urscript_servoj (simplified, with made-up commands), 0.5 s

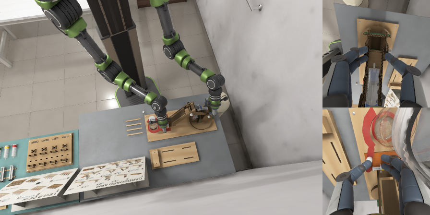R joints -30 17 72 -29 -61 -127, 575 19 912, 1 4 -100, -97 24 0, 22, tips 0 -20 145, 12 19 147, -12 19 147. L joints 14 18 87 19 -70 151, 626 321 1003, -1 0 -100, 97 -24 -1, 38, tips 0 28 145, 12 -27 147, -12 -27 147. Torso joints 780. Base. Camera 879 -124 2096, -34 15 -93, 43 90 -1
right: servoj([-0.5304, 0.3040, 1.2632, -0.5088, -1.0669, -2.2236])
right: rq_move(211)
right: set_thumb([0.000, -0.020, 0.145])
right: set_index([0.012, 0.019, 0.147])
right: set_middle([-0.012, 0.019, 0.147])
left: servoj([0.2409, 0.3093, 1.5208, 0.3265, -1.2147, 2.6415])
left: rq_move(178)
left: set_thumb([0.000, 0.028, 0.145])
left: set_index([0.012, -0.027, 0.147])
left: set_middle([-0.012, -0.027, 0.147])
set_torso([0.780])
set_base([0.000, 0.000, 0.0000])

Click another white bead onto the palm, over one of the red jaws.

right: servoj([-0.5336, 0.3079, 1.2384, -0.5147, -1.0511, -2.2104])
right: rq_move(208)
right: set_thumb([0.000, -0.021, 0.146])
left: servoj([0.2419, 0.3059, 1.5148, 0.3296, -1.2039, 2.6374])
left: rq_move(175)
left: set_index([0.012, -0.029, 0.147])
left: set_middle([-0.012, -0.027, 0.148])
set_base([0.000, 0.000, 0.0003])
